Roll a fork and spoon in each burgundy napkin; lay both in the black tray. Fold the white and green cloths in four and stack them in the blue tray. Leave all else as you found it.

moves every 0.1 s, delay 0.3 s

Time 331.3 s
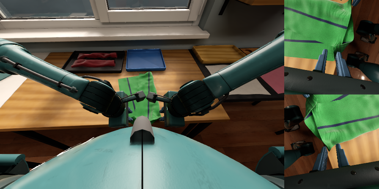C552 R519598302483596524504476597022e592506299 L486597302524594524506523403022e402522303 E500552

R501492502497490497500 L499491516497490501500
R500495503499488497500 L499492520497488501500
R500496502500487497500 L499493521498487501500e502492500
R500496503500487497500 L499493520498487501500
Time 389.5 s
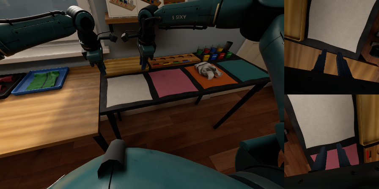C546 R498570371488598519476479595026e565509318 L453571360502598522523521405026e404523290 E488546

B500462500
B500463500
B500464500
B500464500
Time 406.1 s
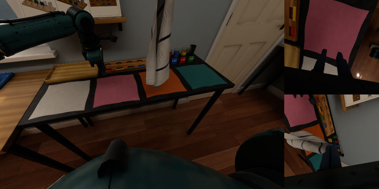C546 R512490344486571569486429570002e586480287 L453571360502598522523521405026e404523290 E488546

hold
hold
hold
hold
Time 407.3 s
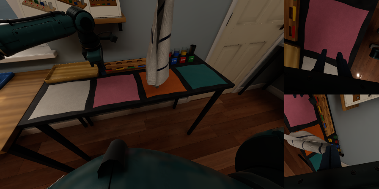C546 R512490344486571569486429570002e586480287 L453571360502598522523521405026e404523290 E488546

E524491
E542484
E548482
E534487
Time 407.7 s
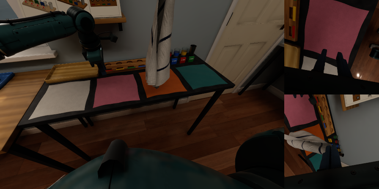C546 R514491344487571569487430570002e587480286 L454571360502598522522521405026e404523291 E489545

hold
hold
hold
hold
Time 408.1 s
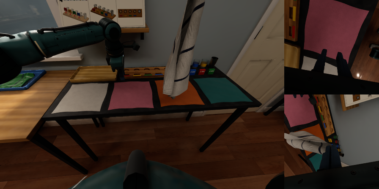C542 R533492338500571571500429571002e595482269 L478572365506598521505521402026e416524306 E499542

hold
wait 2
B500501500
B500503500
B500504500
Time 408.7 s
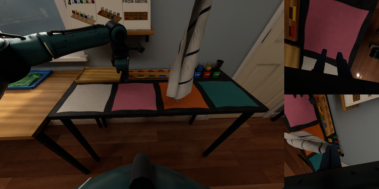C542 R534492338501571570501429571002e596482268 L479572365506598521504521402026e417524307 E500541

B500506500
B500508500
B500509500
B500510500
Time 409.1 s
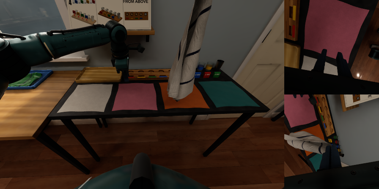C542 R534492338501571571501429571002e596482268 L479572365506598521504521402026e417524307 E500541

B501512500
B501514499
B500516499
B500518500
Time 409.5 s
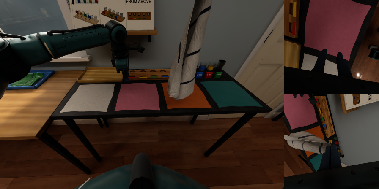C542 R534492338501571571501429571002e595482268 L479572365506598521504521402026e417524307 E500541

B500519500
B501520500
B501521500
B501523500
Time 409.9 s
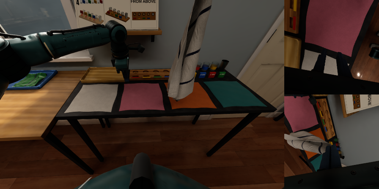C542 R534492338501571571501429571002e595482268 L479572365506598521504521402026e416524307 E500541

B500524499
B500525499
B501527500
B501528500
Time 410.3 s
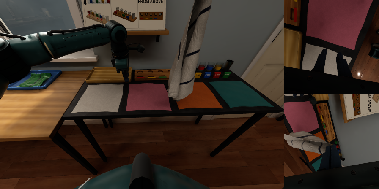C542 R534492338501571570501430571002e595482268 L479572365506598521504521402026e416524307 E500541

B501529499
B501530499
B501532500
B500533500
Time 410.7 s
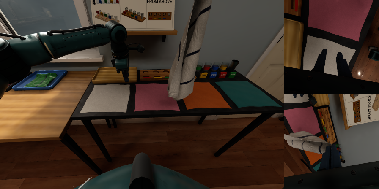C542 R534492338501571570501430571002e594482268 L479572365506598521504520402026e416524307 E500541

B500533499
B501534499
B501535499
B501536500
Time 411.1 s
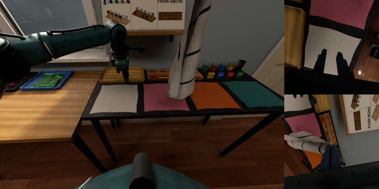C542 R534492338501571570501430571002e594482268 L479572365506598521504520402026e416524307 E500541

B501537500
B501538499
B501538499
B501538499
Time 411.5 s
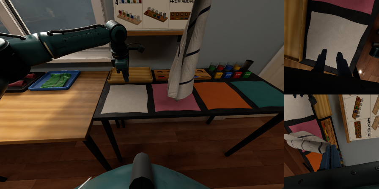C542 R534492338501571571501429571002e596482268 L479572365506598521504521402026e417524307 E500541

B501539500
B501539500
B501540499
B501540499
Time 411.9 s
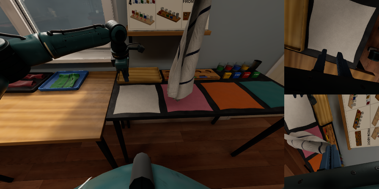C542 R534492338501571571501429571002e594482268 L479572365506598521504521402026e415524307 E500541

B501540499
B501540499
B501540499
B501540500
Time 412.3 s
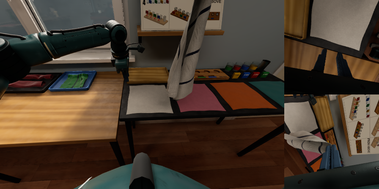C542 R534492338501571571501429571002e594482268 L479572365506598521504521402026e415524307 E500541

B501541500
B500541499
B500540499
B501539499
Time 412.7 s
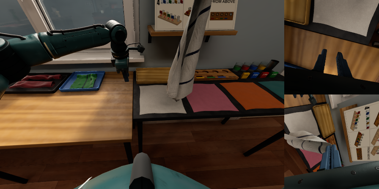C542 R534492338501571571501429571002e596482268 L479572365506598521504521402026e417524307 E500541

B501539500
B501539500
B501538499
B501537499
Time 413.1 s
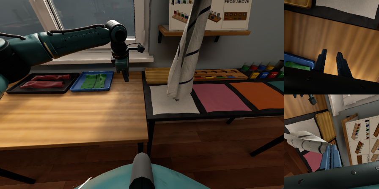C542 R534492338501571571501429571002e594482268 L479572365506598521504521402026e415524307 E500541

B501537499
B501537500
B501536500
B501534499
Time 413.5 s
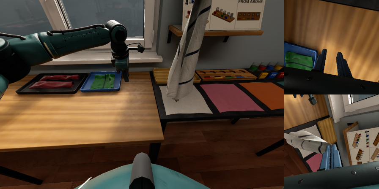C542 R534492338501571570501430571002e594482268 L479572365506598521504521402026e415524307 E500541

B501533499
B501533499
B501532500
B500531500
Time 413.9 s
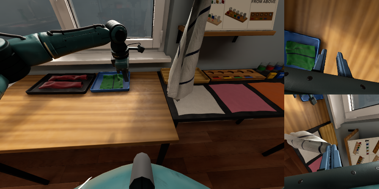C542 R534492338501571570501430571002e594482268 L479572365506598521504521402026e416524307 E500541

B500530500
B501529499
B501528499
B501526499
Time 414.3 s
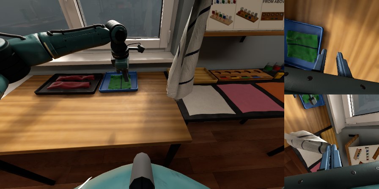C542 R534492338501571570501430571002e594482268 L479572365506598521504520402026e416524307 E500541

B500525500
B500524500
B501522500
B501521500
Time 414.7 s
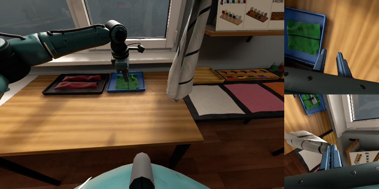C542 R534492338501571570501429571002e595482268 L479572365506598521504521402026e416524307 E500541

B500519500
B500518499
B501516499
B501515500
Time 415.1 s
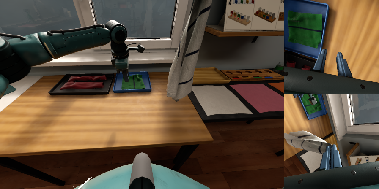C542 R534492338501571570501430571002e596482268 L479572365506598521504520402026e418524307 E500541

B500513500
B500512500
B500510500
B500508500
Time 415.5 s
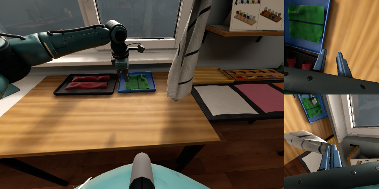C542 R534492338501571570501430571002e595482268 L479572365506598521504520402026e417524307 E500541

B500507500
B500505500
B500504500
hold
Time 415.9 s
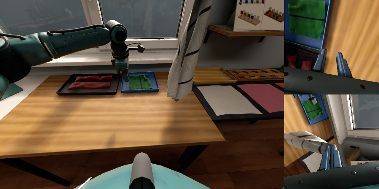C542 R534492338501571570501430571002e596482268 L479572365506598521504520402026e417524307 E500541

hold
hold
hold
hold
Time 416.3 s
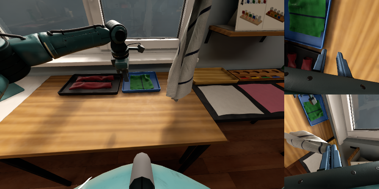C542 R534492338501571570501430571002e596482268 L479572365506598521504521402026e418524307 E500541

hold
hold
hold
hold
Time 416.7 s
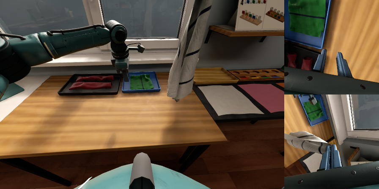C542 R534492338501571570501430571002e596482268 L479572365506598521504521402026e417524307 E500541

hold
hold
hold
hold
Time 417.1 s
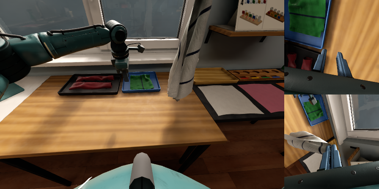C542 R534492338501571570501430571002e596482268 L479572365506598521504521402026e417524307 E500541

hold
hold
hold
hold
hold
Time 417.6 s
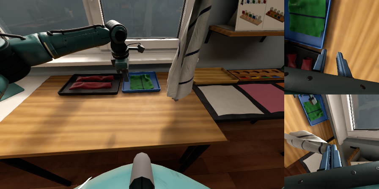C542 R534492338501571570501430571002e596482268 L479572365506598521504521402026e417524307 E500541

hold
hold
hold
L501499498500500498503
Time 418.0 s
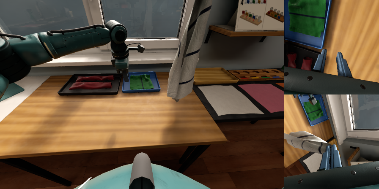C542 R534492338501571570501430571002e596482268 L479572365506598521504521402026e417524307 E500541

L503498495499500496500
L505498493499501494500
L507497491499501492500
L508496488499501489500
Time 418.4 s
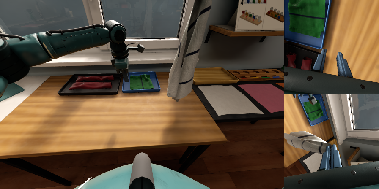C542 R534492338501571570501430571002e596482268 L480572364509598520505520402029e416524306 E500541

L510495485498501487500
L511494484498501486500
L512494484498501486500
L511494483498501485500
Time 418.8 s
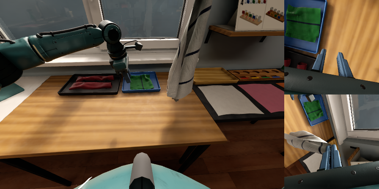C542 R534492338501571570501430571002e596482268 L484570359525595518506517402029e410527305 E500541

L511493483497501485500
L511493483497501485500
L512493483498501485500e484510491
L512493483498501485500
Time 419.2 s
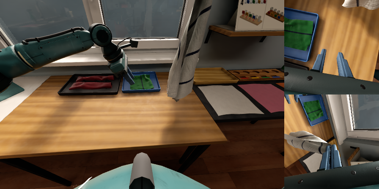C542 R534492338501571570501430571002e596482268 L489567352545588515508513401029e403532301 E500541

L511493483498502485500
L512494484497502485500
L514495484496501485500
L515496484496500486500
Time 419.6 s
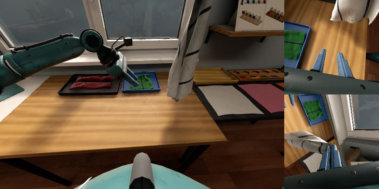C542 R534492338501571571501429571002e596482268 L494564344565576511508508401029e396538298 E500541

L516498484495500486500
L517498484495501486500
L517498484495501486500
L516498484494500486500
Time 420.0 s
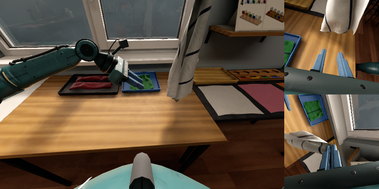C542 R534492338501571570501430571002e596482268 L500563337580560507508500400029e393545295 E500541

L516498485495500485500e500518496
L515497486495501486500e500517496
L513498487495501488500
L512498488496500489500
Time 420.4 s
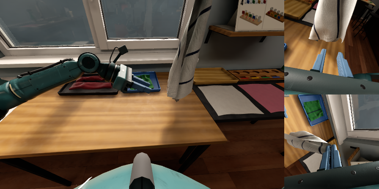C542 R534492338501571570501430571002e596482268 L508562330591542502507490401029e393553294 E500541

L510499490497500491500
L507499493498500494500
L505499495499500496500
L502499498499500497500
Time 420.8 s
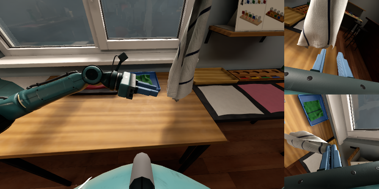C542 R534492338501571570501429571002e596482268 L513561325597526499504483401029e394560292 E500541

L500500499
hold
hold
L503501501
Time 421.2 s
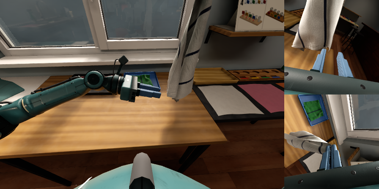C542 R534492338501571570501430571002e596482268 L514561324598522499503482402029e394563291 E500541

L507502501
L510502502
L512502502
L514503502
L514503502
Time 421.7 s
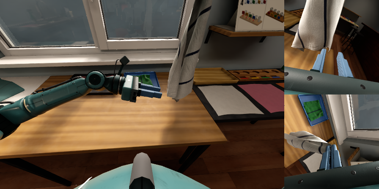C542 R534492338501571570501430571002e596482268 L516562324598522499503482402029e396563293 E500541

L513503502
L512502502e510496508
L510502502
L508502502
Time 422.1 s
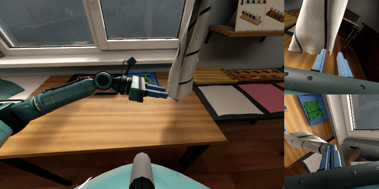C542 R534492338501571570501430571002e596482268 L522563325598522499503482402029e401563296 E500541

hold
L501500500
hold
hold
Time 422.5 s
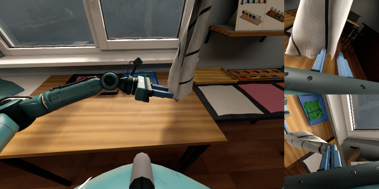C542 R534492338501571570501430571002e596482268 L526563326598522499503482402029e404562298 E500541

L500500500500500500471
hold
hold
hold
hold
